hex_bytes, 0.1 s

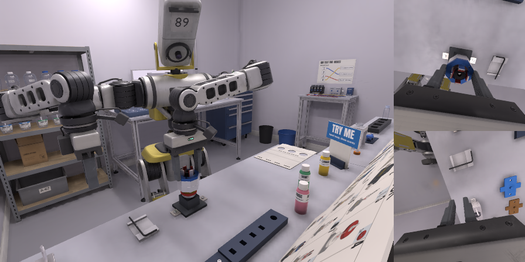R -248 233 427, 1 100 0, 59 -1 -81, 19. L -36 281 542, 0 100 0, -81 0 -59, 59. Base. Camera 394, -1 28 96, 100 4 0

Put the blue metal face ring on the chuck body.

86E8AA8457FB8037F1CCB7FE8007E78008008005B1800800800
